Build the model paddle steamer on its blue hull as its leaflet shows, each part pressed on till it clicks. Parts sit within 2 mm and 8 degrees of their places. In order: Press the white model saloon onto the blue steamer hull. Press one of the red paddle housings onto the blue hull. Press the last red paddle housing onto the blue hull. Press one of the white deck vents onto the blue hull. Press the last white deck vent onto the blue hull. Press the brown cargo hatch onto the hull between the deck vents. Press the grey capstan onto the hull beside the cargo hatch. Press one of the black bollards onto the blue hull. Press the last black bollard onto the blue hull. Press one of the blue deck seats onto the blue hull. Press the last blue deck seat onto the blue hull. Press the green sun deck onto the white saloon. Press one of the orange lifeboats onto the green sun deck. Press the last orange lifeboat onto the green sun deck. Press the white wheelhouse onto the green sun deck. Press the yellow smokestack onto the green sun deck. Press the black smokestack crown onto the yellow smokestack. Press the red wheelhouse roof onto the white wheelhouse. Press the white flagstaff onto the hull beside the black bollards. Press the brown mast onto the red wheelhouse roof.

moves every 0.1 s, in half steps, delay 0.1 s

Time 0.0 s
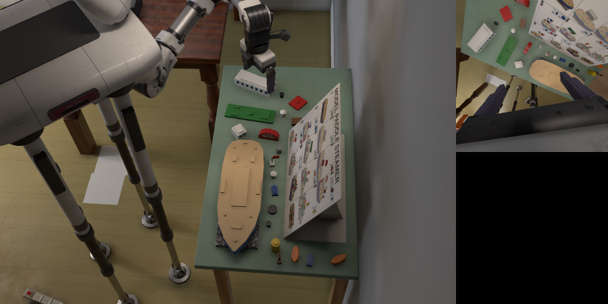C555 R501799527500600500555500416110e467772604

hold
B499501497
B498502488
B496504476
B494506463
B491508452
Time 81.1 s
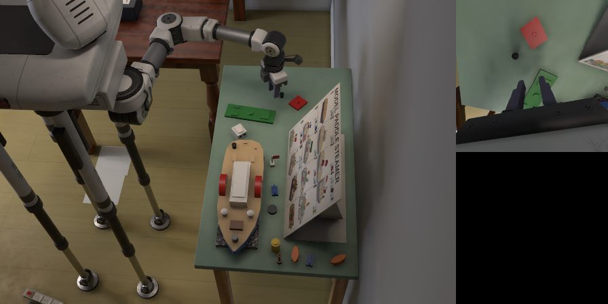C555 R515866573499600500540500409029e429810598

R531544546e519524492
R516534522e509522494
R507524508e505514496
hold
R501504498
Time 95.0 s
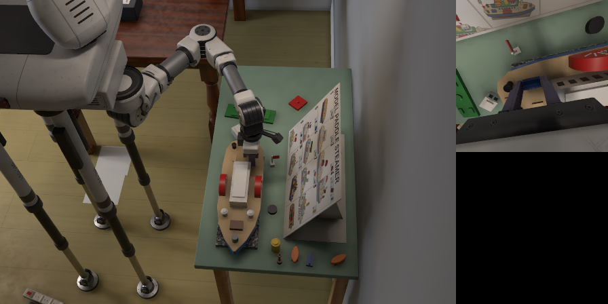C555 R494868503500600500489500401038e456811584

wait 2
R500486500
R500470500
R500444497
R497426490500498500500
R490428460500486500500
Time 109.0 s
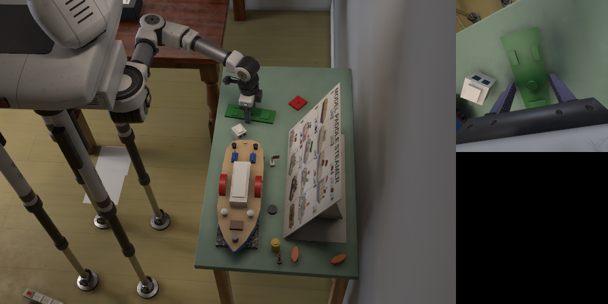C555 R492883563500600500525500597070e411812602

hold
R500500500500500500478
hold
hold
hold
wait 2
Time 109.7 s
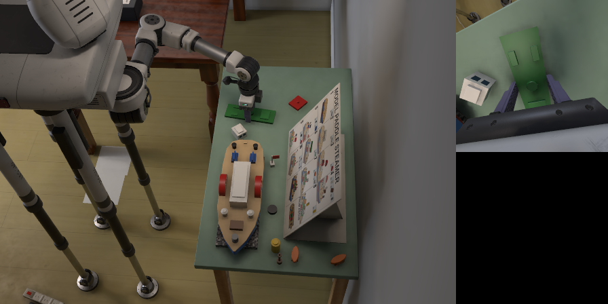C555 R492884563500600500525500597058e411812602

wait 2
R500482497
R500462490500504500500
R496440472500514500500
R495428451500524500500
R494420438500530500500
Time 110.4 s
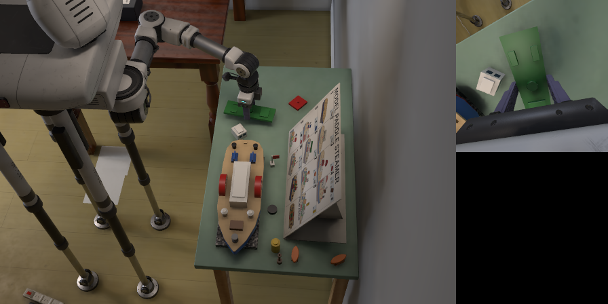C555 R491875560501600500531500595058e412809602

R494422428499532502500e534468495
R492440424499536502500e542476491
R492458418500538500500e548482489
R492468418500538500500e552486487
R493472417500538500500
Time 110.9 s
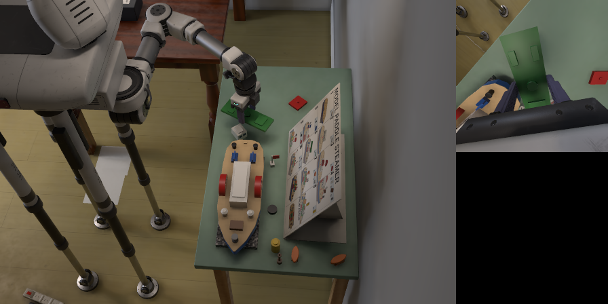C555 R489859540501600500559499581058e421801600

R492476418499538502500
R493476420500538500500
R492478418500538500500
R493480417500538500500
R493486417499538502500
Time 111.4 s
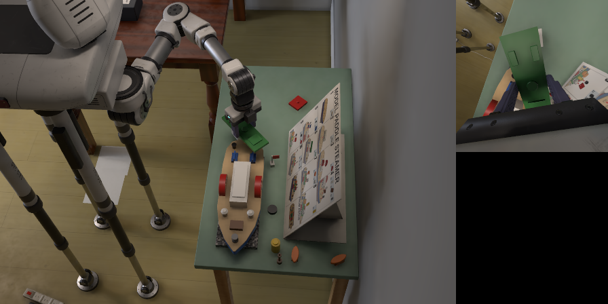C555 R487853519501600501583499556058e437797595

R493492420500538500500
R493498420500538500500
R492500418498538499500
R492500418497538500500
R492500418500538500500
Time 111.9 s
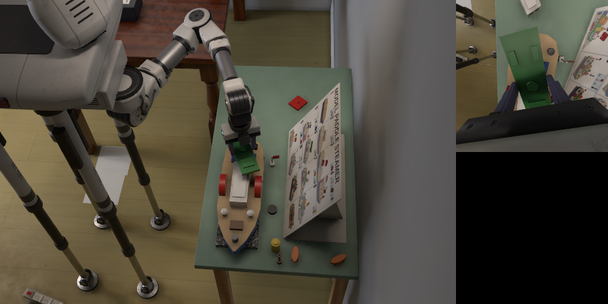C555 R486851498501600500597499525058e455795584

R493500417500538500500
R493502420500538500500e565508434
R494508432500532500500
R495514451500524500500
R498516473
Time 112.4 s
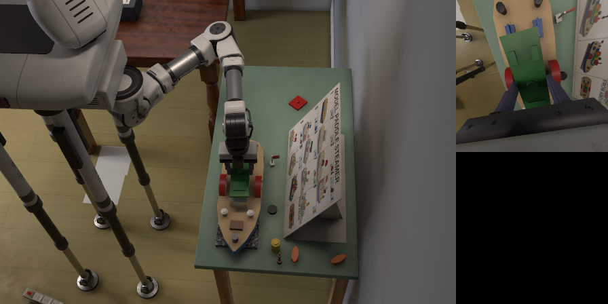C555 R484853478500600501600500493058e472795568

R500516490497504500500
R500512500
R499504502
hold
hold
hold
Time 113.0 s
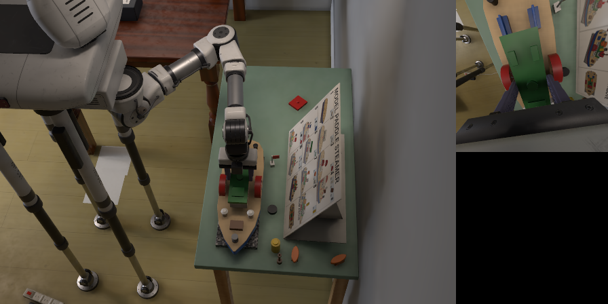C555 R484855476500600500599500490058e474797566

R500506500
R500512500
R500514500500502500500
R500512500
R500512500
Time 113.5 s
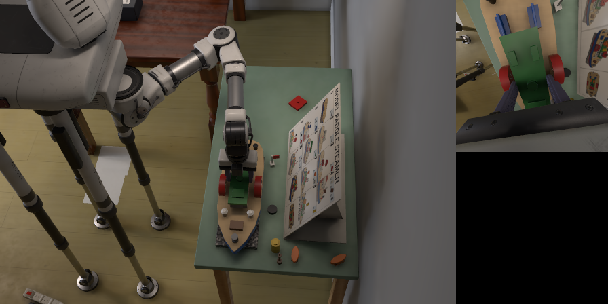C555 R484858476500600500599500489058e474798566

R500510500
R500508500
R500506500
R500506500
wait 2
R500504500500500500514
R500500500500500500505
hold
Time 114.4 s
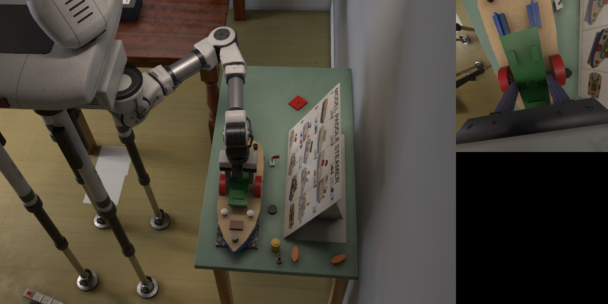C555 R484859476500600500599500489058e474799566

hold
hold
hold
hold
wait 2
R501476498
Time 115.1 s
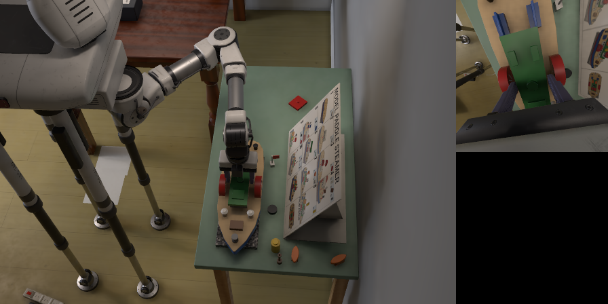C555 R484859476500600500599500489063e474799566

R506452492
R526446462
R549458432502502501471
R565474411
R568488406500502500500
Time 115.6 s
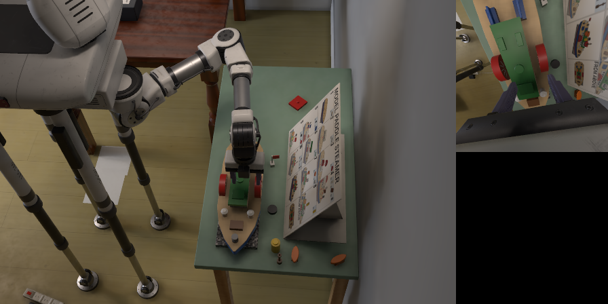C555 R491849467500600500599500488063e479794558

R567504408500502497500
R567520408500504497500
R567532408
R569536409
R566544412498502499500
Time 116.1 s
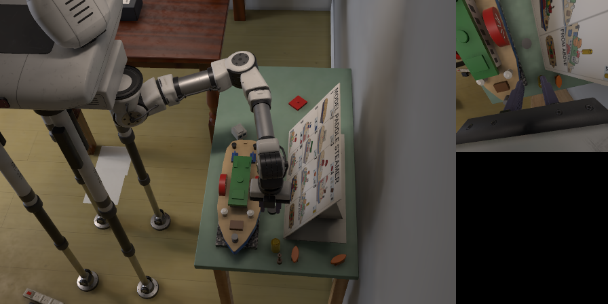C555 R508852443500600501599501486034e489794533

R563552417
R558566423500502497500
R551576433500502497500
R534576455
R517568480
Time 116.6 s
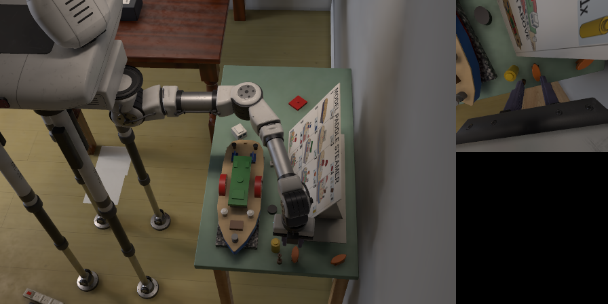C555 R523868423500600501599501484034e492803509

R507550498
R504530501
hold
R500504500
hold
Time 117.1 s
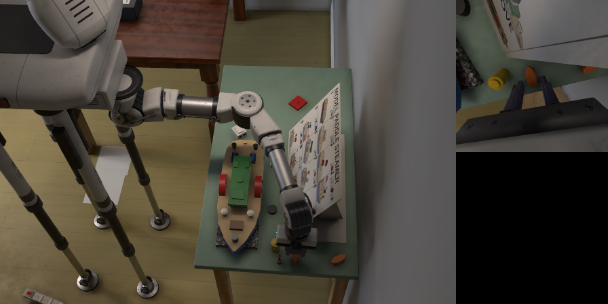C555 R524877422500600501599500484034e492808505

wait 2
R499508502
R499516502
R500526500
R500530500
R498524499
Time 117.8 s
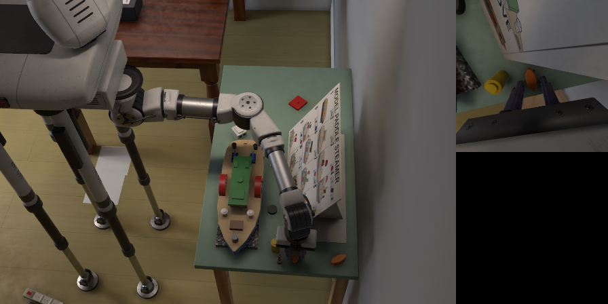C555 R524880422500600501599500484034e492810505

R500514500
hold
R500502500
R500500500500500500477
hold
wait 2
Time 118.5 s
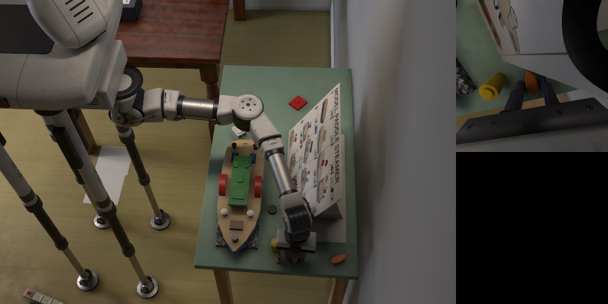C555 R524883422500600501599500484034e492811505

hold
hold
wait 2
R499482502
R498460503
R496430509
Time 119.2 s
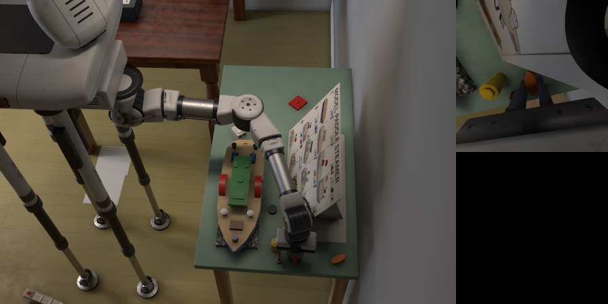C555 R524882422500600501599500484021e492811505

R491412518e501462528
R482404534
R473412552
R462434574502498501500
R453460592
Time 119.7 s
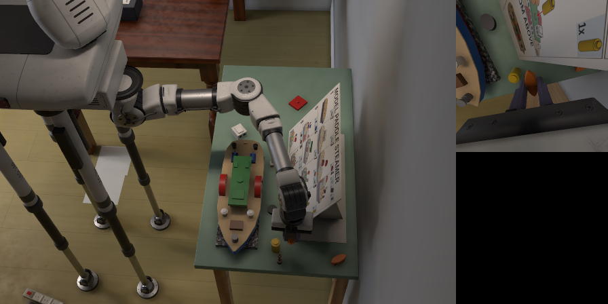C555 R520861429501600500599499484021e492801515

R447474600500498503500
R447476603500498503500
R447476603502496501500
R447478603
R447480603
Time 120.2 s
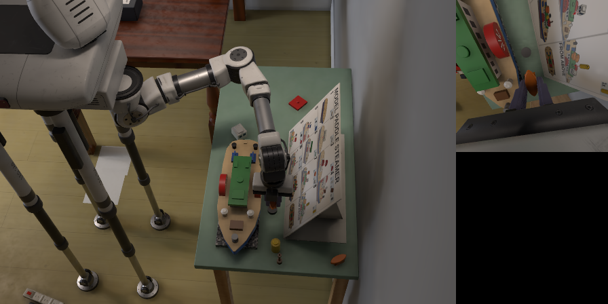C555 R507852454501600500599499486021e487795541

R447484603500498503500e448500601
R447490603
R447498600
R456506585502498501500
R467514563
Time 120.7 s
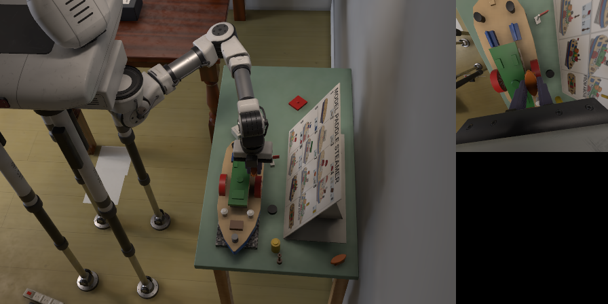C555 R494849480501600500599499488021e472794567

R482518534
R493518512
R499512502
hold
hold
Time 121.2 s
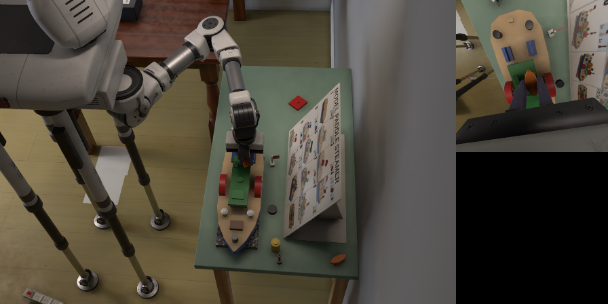C555 R489852489500600501599500489021e466796575

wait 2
R502506501498498499500
R503514502
R503516502
R503514500
R501512498
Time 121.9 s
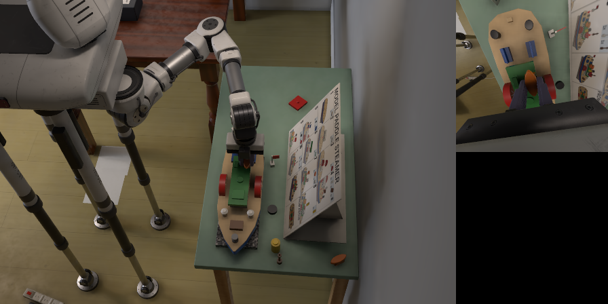C555 R489854489501600500599499489021e466797576

R500510500
R500512500
R500508500
hold
hold
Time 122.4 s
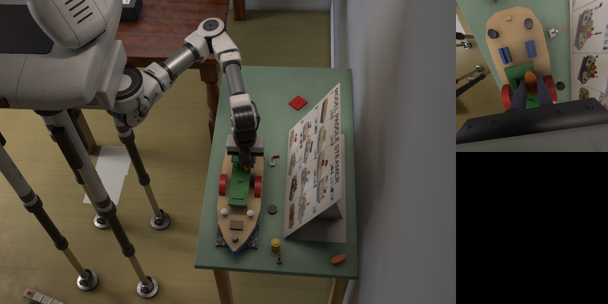C555 R489856489501600500599499489021e466798575

R502504501500500500514
R502500501500500500510
hold
hold
hold
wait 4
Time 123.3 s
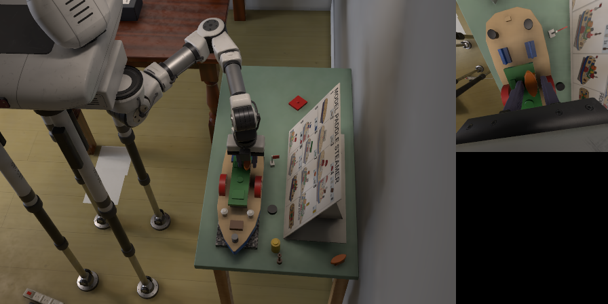C555 R490856489501600500599499489035e466798576

hold
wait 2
R498482499
R500464493500502500500
R505456464502508497500
R508462430504516495503
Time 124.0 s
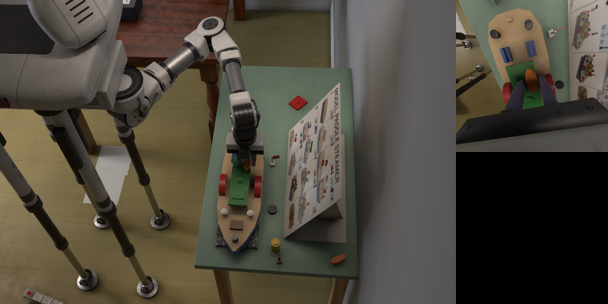C555 R490853488501600500599499489031e466796575

R514480405506524492500
R523496394506528489500
R531508390506530489500
R537514392507532490500
R546520397508532489500e546502387
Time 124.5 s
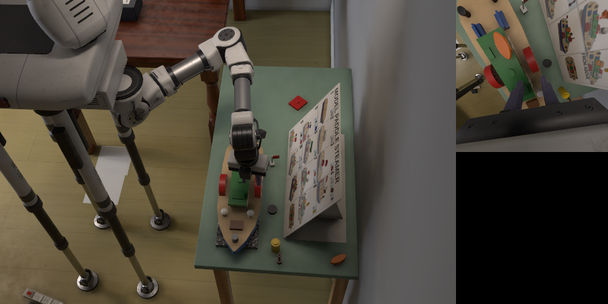C555 R494848465508600504595494469034e481790552

R554524403508532489500e537508392
R563526407510534490500e529510396
R572526414511534488500e520510400
R582526422513534490500
R589526429513532490500
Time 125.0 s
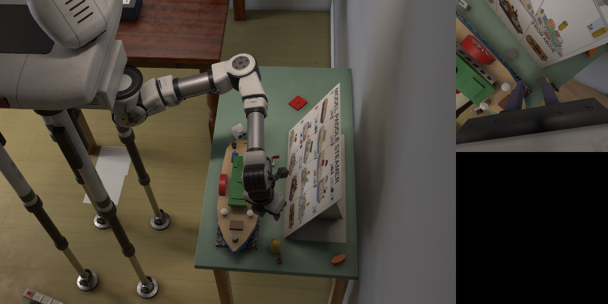C555 R509854440519598510581491442034e490791524

R597526438513532490500
R601528446513532490500
R607528455513530492500
R609528462513530492500
R607536471513528492500
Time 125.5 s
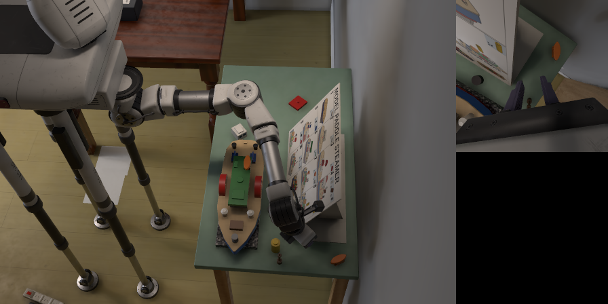C555 R533861424529595515561495421034e491795501

R601546479512524491500
R584550486509518494500
R560546493506514495500
R533536500
R513526502
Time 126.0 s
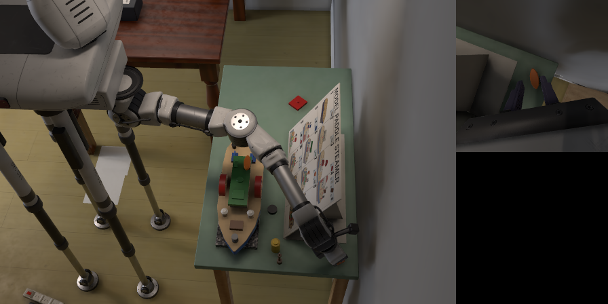C555 R555871419536592519545501410034e488804484

R503514502
hold
hold
hold
hold
R502510501
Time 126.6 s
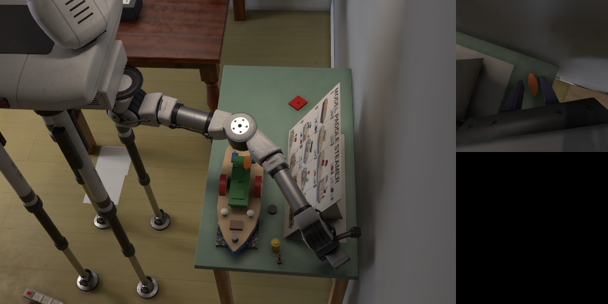C555 R557875419537591518544500410034e488806483

R503520502500502500500
R502530501
R502532501
R500526500
R500516500
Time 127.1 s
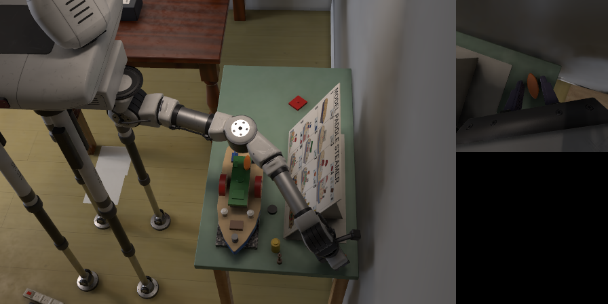C555 R557880419537591518543500410034e487809483

hold
R500502500
R500500500500500500477
hold
hold
hold
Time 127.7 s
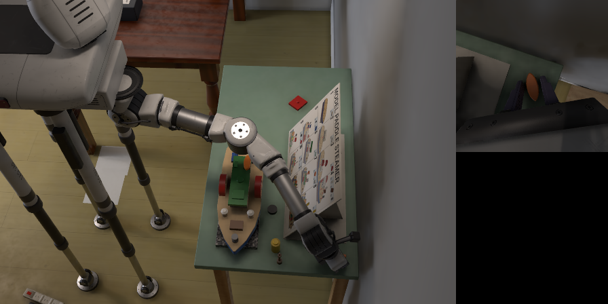C555 R557882419537591518543500410034e487810482

hold
hold
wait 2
R496484499
R486464502500498500500
R465446506499492502500
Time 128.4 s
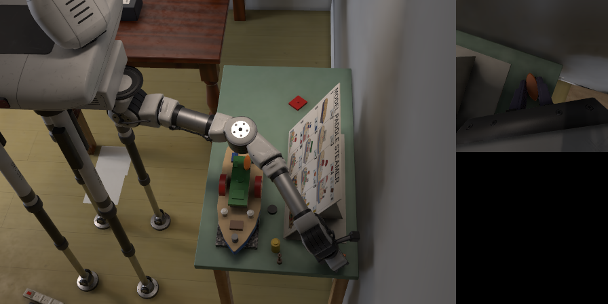C555 R557880419537591518543500410021e487809483

R444436511498486503500
R428430513499484504500
R418430518499480504500
R409442524499476504500
R401458531499474504500
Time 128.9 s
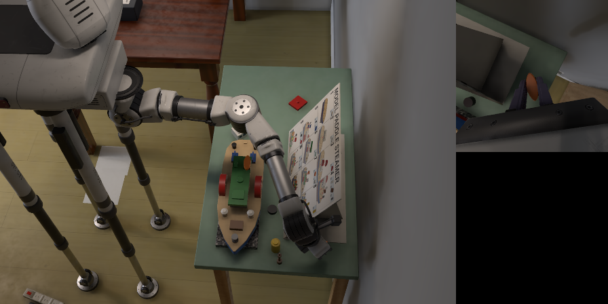C555 R540863422533592521555499416021e490798493

R397470540499472504500e505480549
R398474545499470504500
R402476554499468504500
R406474562500468503500
R411474568500468503500e495462554
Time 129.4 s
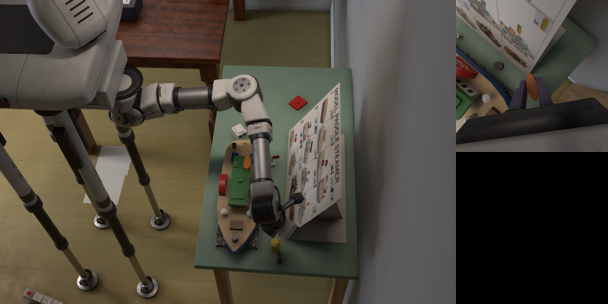C555 R515856434525593526574499433021e491791505

R416474574500468503500e488446556
R423474582503468502500e486452562
R428476588503468502500e485466566
R436476592503468502500
R442478597503468502500
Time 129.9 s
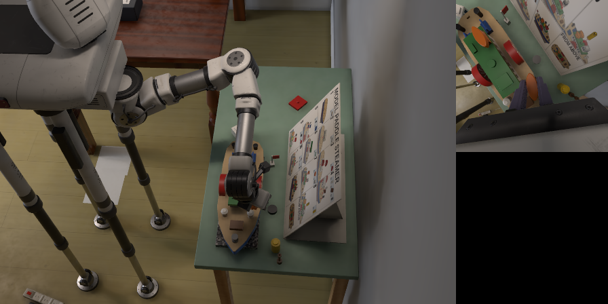C555 R495849454517593533589500455021e488780521

R451480601504468501500
R457482603504470501500
R463492608504472501500
R469504607506472499500
R478514589506478499500
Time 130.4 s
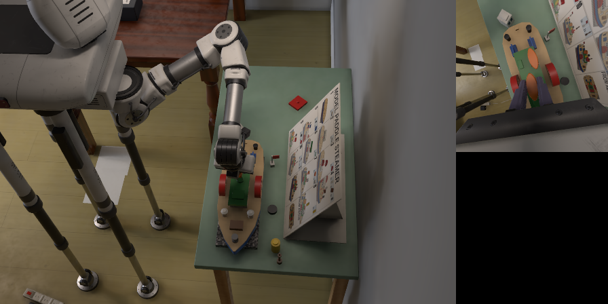C555 R483845480508592538598500479021e480774544

R486520565503484500500
R493522535
R498520513500496500500
R499512502
hold
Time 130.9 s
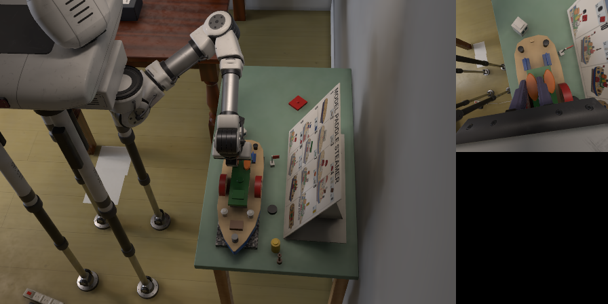C555 R481850492504591541599500489021e475775555

hold
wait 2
R502506501
R502512501
R502516501
R502516501
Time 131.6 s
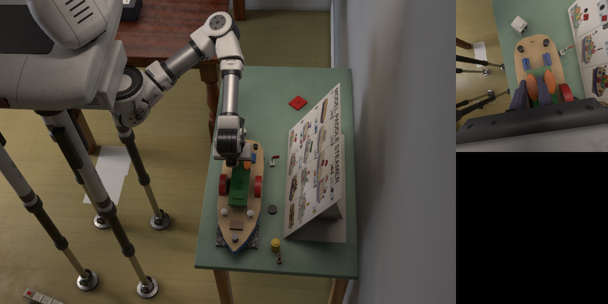C555 R481851492504591541599500490021e475776555

R500514500
R500512500
R500510500
R500510500
R500510500
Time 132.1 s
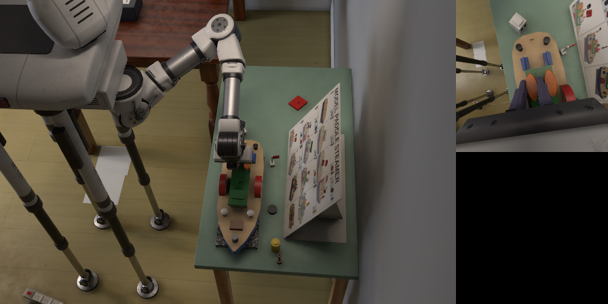C555 R481854492504591541599500489021e476777555

R500508500
hold
hold
R502502501502500501515
R502500501502500501504
R500498500500500500500
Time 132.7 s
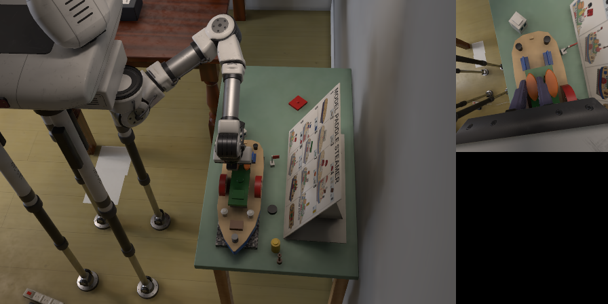C555 R481855492504591541599500489021e476778555

hold
hold
R503500500
hold
hold
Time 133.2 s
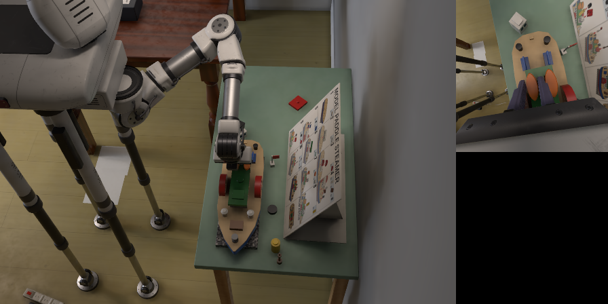C555 R481855492504591541599500489025e476777555

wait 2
R500476500
R500454507498498499500
R502452534491488496500
R502468564485478494525e430498595
R503496582480470493500
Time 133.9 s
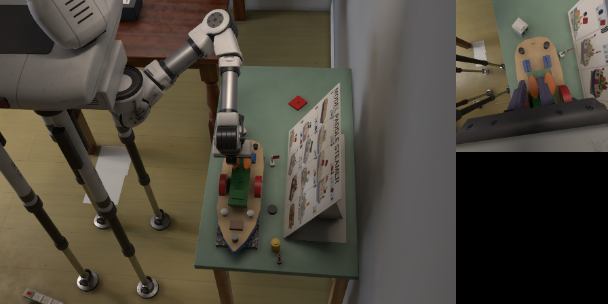C555 R481848495504592539600498493025e472774560

R502522587478468493500
R502536587478468493500
R502538587478468493500
R503542585478466496500
R500548586480466497500
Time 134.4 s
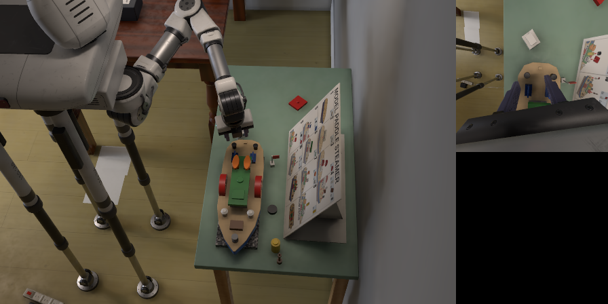C555 R482853517502598521598493521050e447782587

R500556586480468497500
R502560584478468499500
R504556568483474500500
R501548548489480502500
R501536526
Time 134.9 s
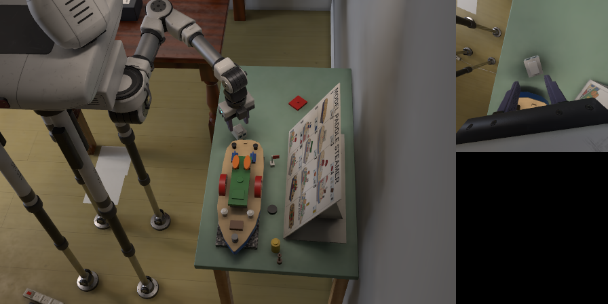C555 R482867538500600503587499548050e420796600

R500524510
R500512500
hold
hold
hold
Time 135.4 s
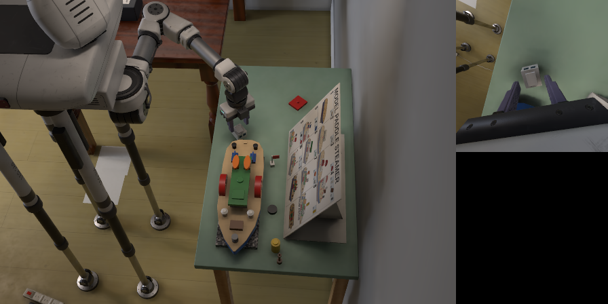C555 R482872541499600501585500552050e417799601

hold
R500508500498500499500
R500516500
R500528500
R500534500
R500536500
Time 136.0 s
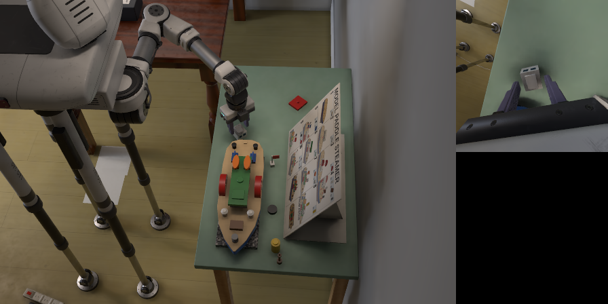C555 R482876541500600500585500552050e417801601

R500530500
R500522500
R500512500
hold
hold
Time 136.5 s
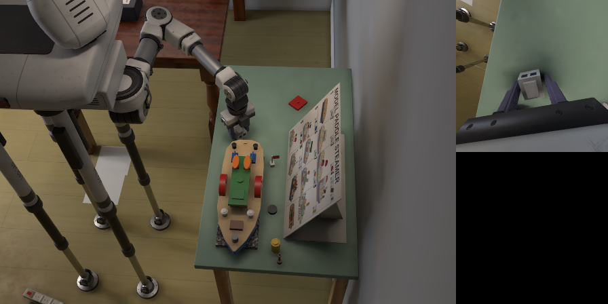C555 R482882541500600500585500552050e418805601

R500500500500498500477
hold
hold
hold
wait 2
R501482498500502500500e496496502
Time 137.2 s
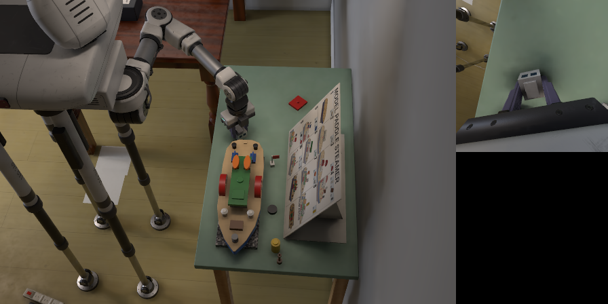C555 R482882541500600500585500553038e418805601

R499460494500506500500e497486500
R499434482500516500500
R500416470500526500500
R501410458500534500500
R501416453500536500500
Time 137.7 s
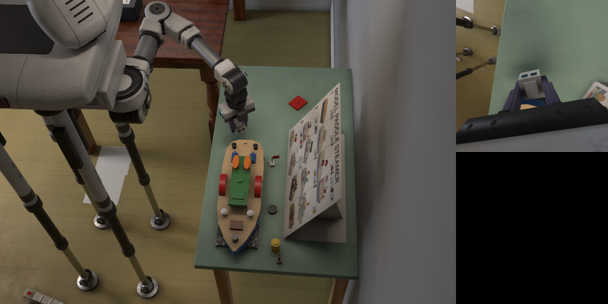C555 R482867536500600500591500541038e419799601

R500436450500538500500
R500454450500540500500
R500468450500542500500
R499472452499540502500
R499472452500540500500
